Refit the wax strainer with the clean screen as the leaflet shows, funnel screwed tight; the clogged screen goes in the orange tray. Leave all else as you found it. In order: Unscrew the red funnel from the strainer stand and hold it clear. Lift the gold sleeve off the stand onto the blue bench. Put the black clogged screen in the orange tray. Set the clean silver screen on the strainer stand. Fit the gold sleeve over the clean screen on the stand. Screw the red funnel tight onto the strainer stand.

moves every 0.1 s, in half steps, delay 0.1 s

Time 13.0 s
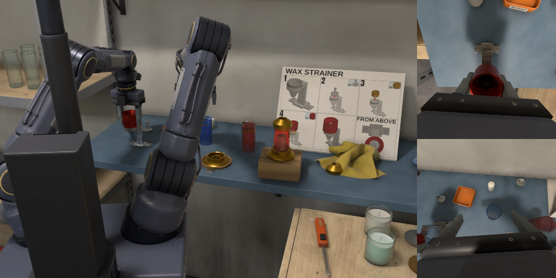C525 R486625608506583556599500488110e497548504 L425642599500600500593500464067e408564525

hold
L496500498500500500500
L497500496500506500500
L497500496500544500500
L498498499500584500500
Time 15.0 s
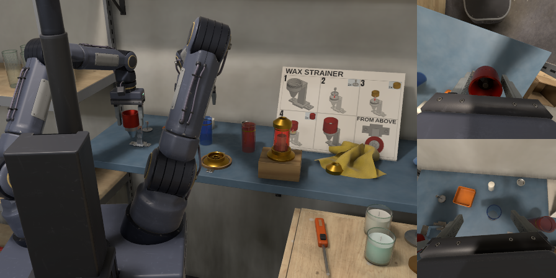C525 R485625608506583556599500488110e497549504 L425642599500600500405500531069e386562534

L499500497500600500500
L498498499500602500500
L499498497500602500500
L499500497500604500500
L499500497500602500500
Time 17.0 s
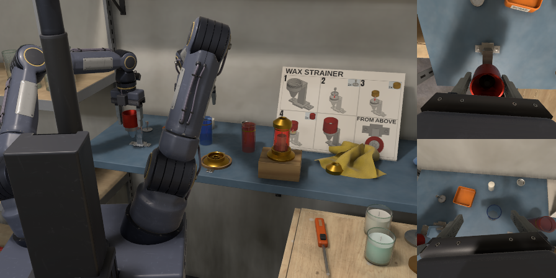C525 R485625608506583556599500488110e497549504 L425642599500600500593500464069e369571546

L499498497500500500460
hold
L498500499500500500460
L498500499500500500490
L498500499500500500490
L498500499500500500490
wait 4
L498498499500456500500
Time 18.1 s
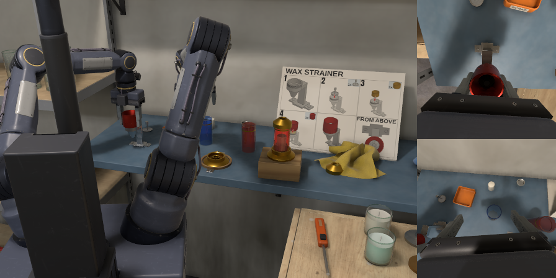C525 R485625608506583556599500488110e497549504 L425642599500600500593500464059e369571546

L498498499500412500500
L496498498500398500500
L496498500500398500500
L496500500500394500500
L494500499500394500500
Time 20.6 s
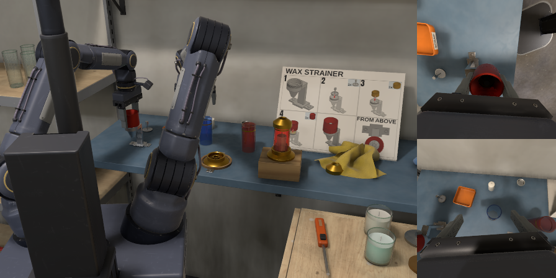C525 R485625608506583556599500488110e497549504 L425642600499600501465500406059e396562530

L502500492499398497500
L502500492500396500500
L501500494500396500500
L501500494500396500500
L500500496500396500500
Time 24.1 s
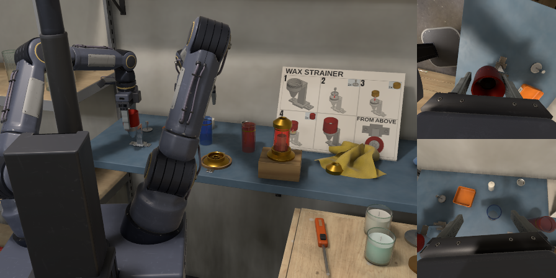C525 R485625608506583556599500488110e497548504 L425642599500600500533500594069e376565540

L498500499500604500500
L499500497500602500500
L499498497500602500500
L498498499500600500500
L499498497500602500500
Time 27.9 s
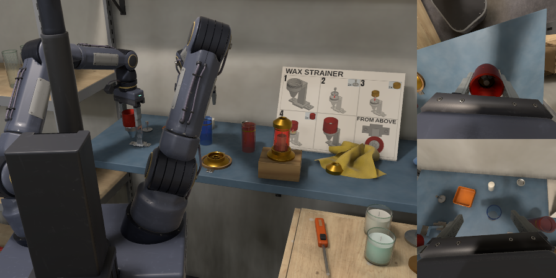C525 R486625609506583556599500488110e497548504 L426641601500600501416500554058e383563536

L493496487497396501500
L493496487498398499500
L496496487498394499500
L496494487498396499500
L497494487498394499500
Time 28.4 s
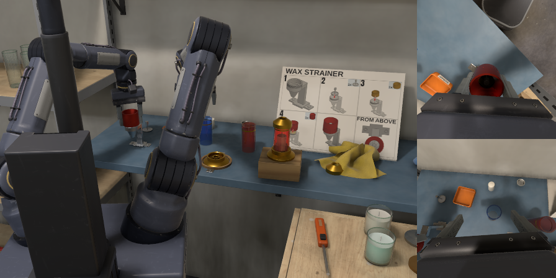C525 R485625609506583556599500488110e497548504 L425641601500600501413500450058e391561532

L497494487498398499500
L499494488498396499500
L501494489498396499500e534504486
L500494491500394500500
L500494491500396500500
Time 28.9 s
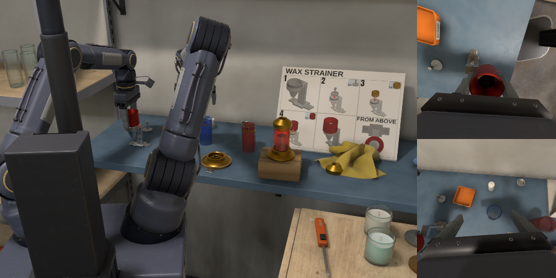C525 R485625608506583556599500488110e497548504 L425641600500600500492500400058e399562528

L502494492500394500500
L501494494500398500500
L501494494500394500500
L500494496500396500500
L500494496500402500500
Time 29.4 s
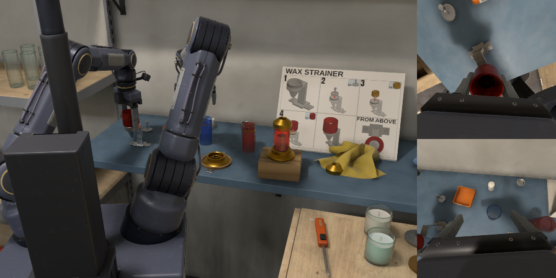C525 R485625608506583556599500488110e497548504 L425641600500600500580500439058e406563525

L499494497500442500500
L498498499500480500500
hold
hold
R482498496498496499489 L497490496
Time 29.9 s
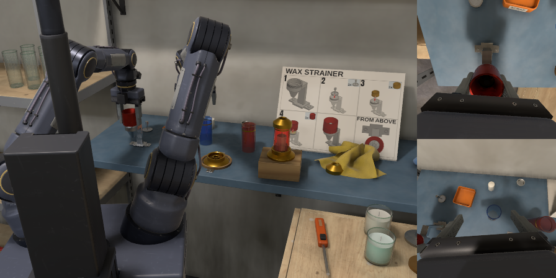C525 R485625608506583556599500488110e497548504 L425641600500600500593500462058e408564525

R463496493496490498478 L497478496
R437494488496482500500 L496462498502502501500
R414494484494476499468e484498510 L493450496503506499500
R397494482492470498500 L484442487505510498500
R388492482492468498469 L468442479510512498500
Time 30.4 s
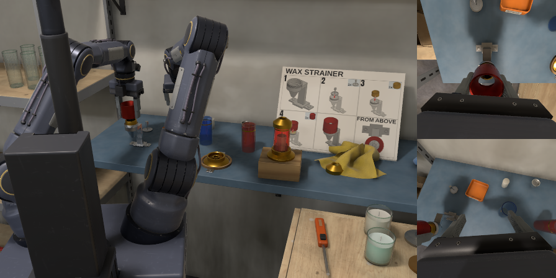C525 R467624606497586552600499507083e494548506 L424630599500600502591501458058e405560522

R391494481491470500500 L451444469516512499500
R392494479491470500500 L437446461521514499500
R394498480492472498500 L428448457523514498500
R399506483494476499500 L426450456525512499500
R413516486496486500500 L429452455524512501500
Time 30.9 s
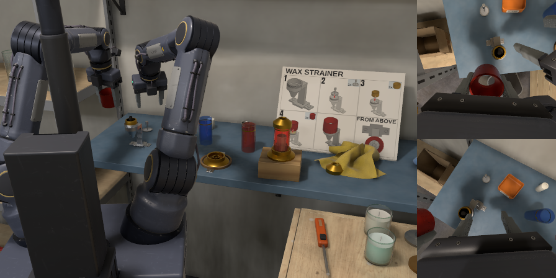C525 R438624601486589542594499533066e488549514 L407616589503598522585509448058e389546500

R426522487497492501500 L430450456524512501500
R445520488 L432452457523510498500
R466516492 L439458461519510498500
R484508496 L456468471513508500500
L471478481511504501500
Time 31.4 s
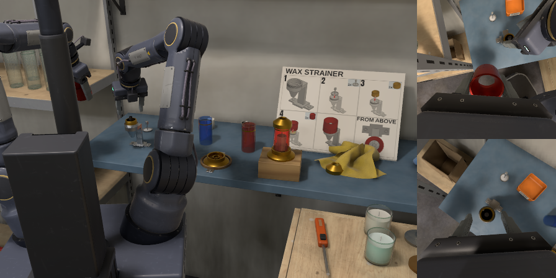C525 R425629599484590541593500537066e483551519 L390605579508592540580518442058e360542482

hold
L498496495
L501498498500500500500
hold
R501500498500500500491
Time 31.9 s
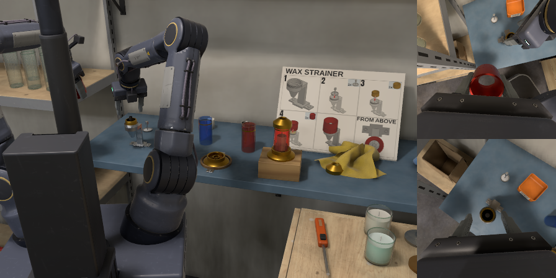C525 R425629599484590541593500537066e483551519 L389604578508591542579520442058e356543481

R500508500
R500520504500500500490
R499532506
R499538506
R500528504
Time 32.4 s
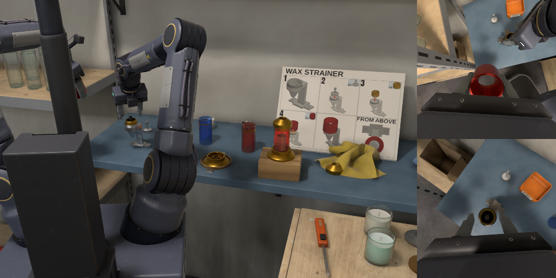C525 R425636601484590540593500537056e481552523 L388604578508591542579519442058e356543481

R500516500
R501508498
hold
R501498498
R501498498500500500460
R501498498500500500460
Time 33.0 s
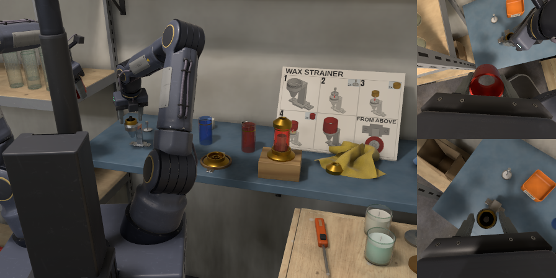C525 R425639601484590540593500536056e481553524 L389604578508591542579519442058e356543481

R501498498500500500460
R499498497502500501460
R499498497502500501460
hold
R501498498
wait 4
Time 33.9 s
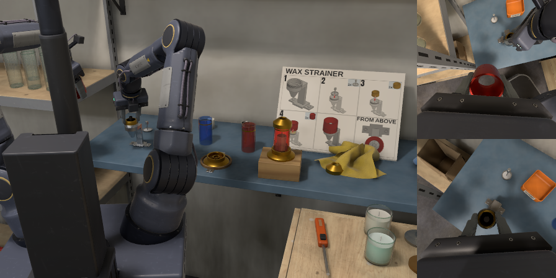C525 R425639601484590541593500536040e481553524 L389604578508591542579520442058e356543481

R501492498
R501482498
R499470497
R502460496
R508452493500502500500e504490479
R519452489500504500500
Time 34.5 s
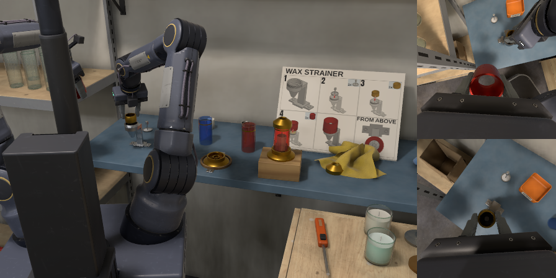C525 R425632601484590541593500536040e482551520 L389604578508591542579519442058e356543481

R535462479501506498500
R547478472500508500500
R550506471500508500500
R550536471498508499500
R540564478498508499500 L499498497
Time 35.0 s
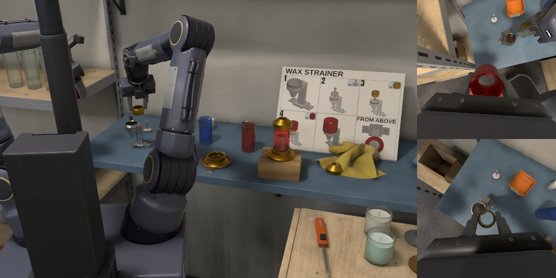C525 R435626596486590542595500531040e488548512 L389604578508591542579519442058e356543481

R531584482500506500500
R526590484500504500500
R523592485500504500500
R517584488
R509572491500502500500
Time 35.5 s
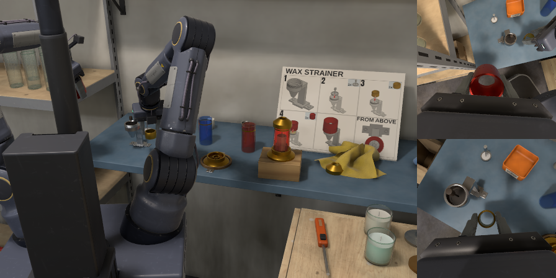C525 R444651591489590542597500525040e486550517 L388604578508591542579520442058e356543481

R503556495
R502538496
R502520496
R501508498502500501514
hold
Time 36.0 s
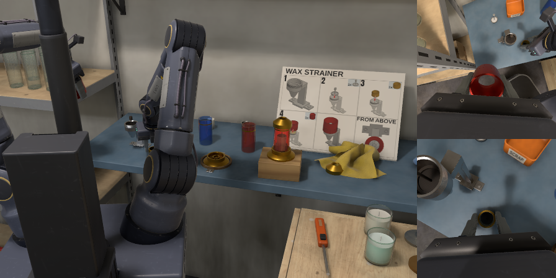C525 R445663591489590542597500525040e482552523 L388604578508591542579520442058e355543481

R499500497
hold
hold
hold
hold
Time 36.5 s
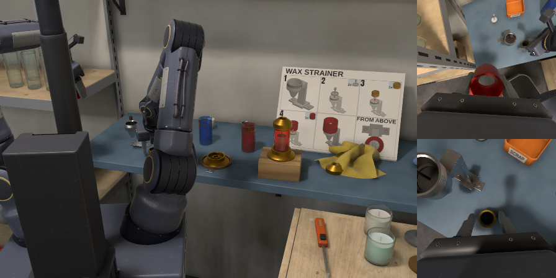C525 R445663591489590543597500525054e481552523 L388604578508591542579519442058e356543481

hold
R501488498
R501476498501500498495
R496460496
R484444492502498501490
R473434487504496502500
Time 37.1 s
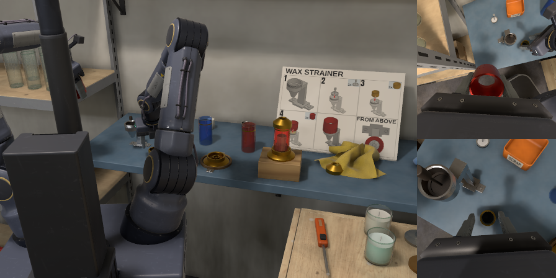C525 R443655590489589543597500525052e485550518 L388604578508591542579519442058e356543481

R462428483505494503500
R454428490508492502500e500486464
R449430504508492502500
R453434523508492502500
R461438538509492504500
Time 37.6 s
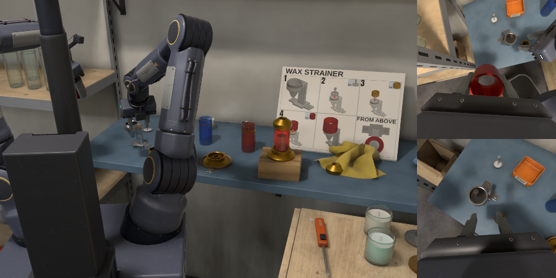C525 R431636591484586548595500532044e486547510 L388604578508591542579520442058e356543481

R470452541509492504500
R478468536507494504500
R486484524
R494498513503498499500
hold
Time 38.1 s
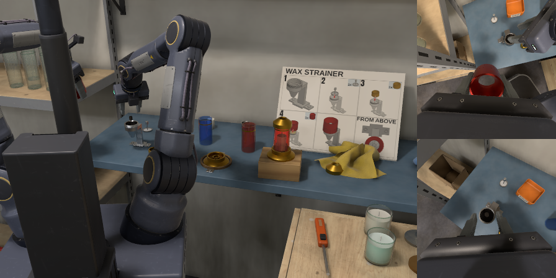C525 R426629599480583552593500536044e484549514 L388604578508591542579520442058e356543481

R500498500502500501500
hold
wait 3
R502500496
hold
hold
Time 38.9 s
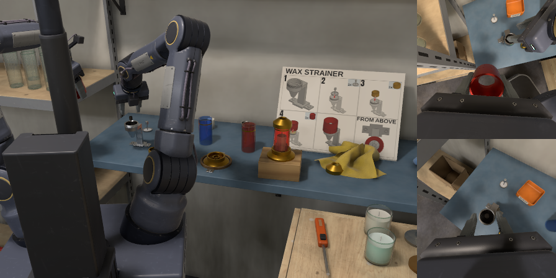C525 R426629599480583552593500536044e484549514 L388604578508591542579519442058e356543481

hold
R499508502500500500483
R497518505
R496528507
R495532506
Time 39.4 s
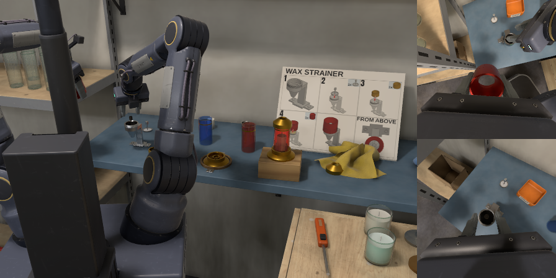C525 R426633600480583552593500536027e483549516 L388604578508591542579520442058e356543481

R496524503
R498516499
hold
hold
hold
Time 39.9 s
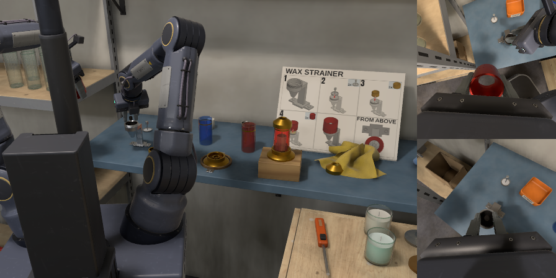C525 R425637601480583552593500536027e481550519 L388604578508591542579519442058e356543481

R501498498500500500473
hold
hold
hold
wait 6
R501490498
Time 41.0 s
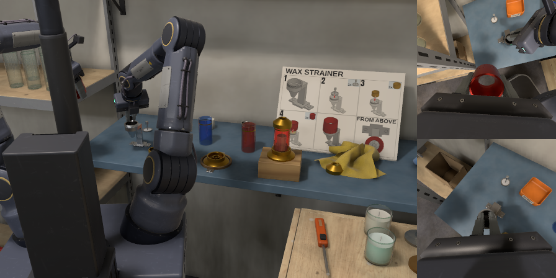C525 R425637601480583552593500536010e481550519 L388604578508591542579520442058e356543481

R501482498
R501468498
R504460502
R513460513500502500500
R527468527500506500500
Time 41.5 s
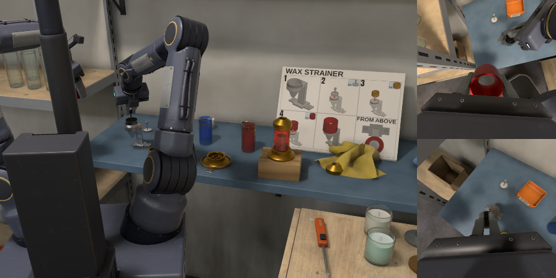C525 R426629603480583552593500536010e484550516 L388604578508591542579520442058e356543481

R544484547500510500500
R556498562502514501500
R567508572502516501500
R569516573500516500500
R567524572501516498500
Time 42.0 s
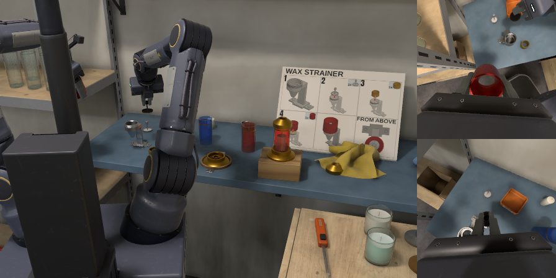C525 R442629620487583554597501523010e486554524 L388604578508591542579520442058e355543481

R567532572503516499500e495528547
R564544568502514501500e494532548
R559550561500514500500e499538551
R550552552501512498500e511540550
R539548542503510499500e512538542
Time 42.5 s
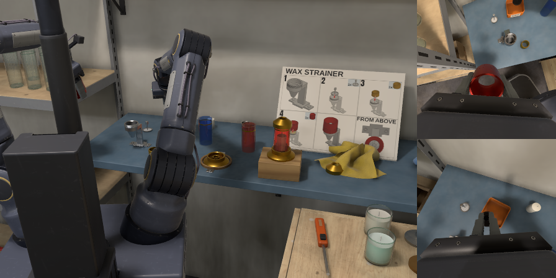C525 R459642638494583555599500510010e487563537 L388604578508591542579520442058e355543481

R523536525e506526528
R511522510e499516515
R504508502e498506508
R501502498500502500500e500504504
Re499502502
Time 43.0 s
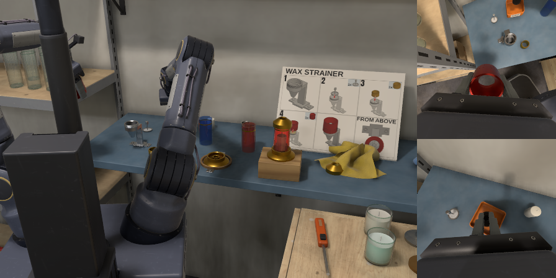C525 R462648642496583556600500507010e487567541 L389604578508591542579520442058e355543481

R499498497500500500500
hold
R499500497
R500516500
R503532504
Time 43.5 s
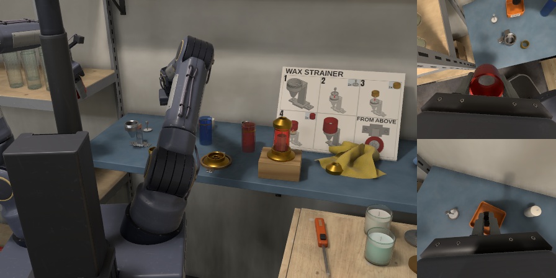C525 R462649642496583556600500507010e487567542 L389604578508591542579520442058e355543481

R503546504
R500548500
R499534497
R499516497500500500516
R501506498
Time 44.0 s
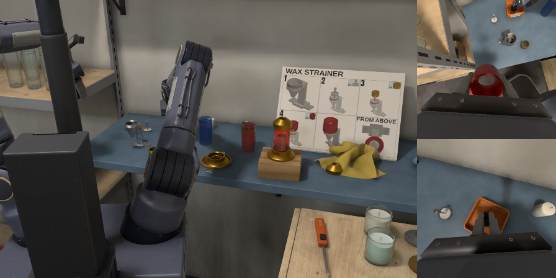C525 R462659643496583556600500507010e486571546 L389604578508591542579520442058e355543481

hold
hold
hold
hold
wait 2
R499486497
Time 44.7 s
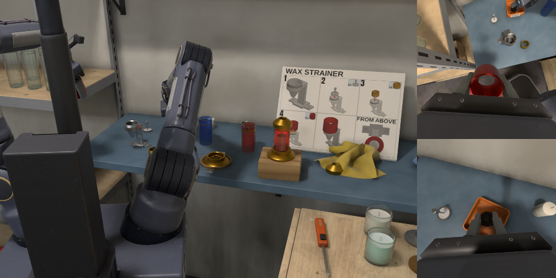C525 R463660643496583556600500507026e486571546 L388604578508591542579520442058e355543481

R498472499500498500508
R494460499500496500500
R485454499500492500517
R473458500500482500500
R462470501500474500505
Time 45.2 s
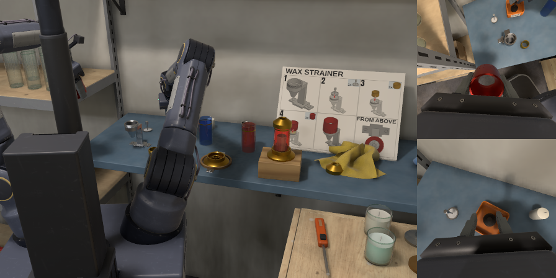C525 R459650643492583555599500515043e489570543 L388604578508591542579520442058e355543481

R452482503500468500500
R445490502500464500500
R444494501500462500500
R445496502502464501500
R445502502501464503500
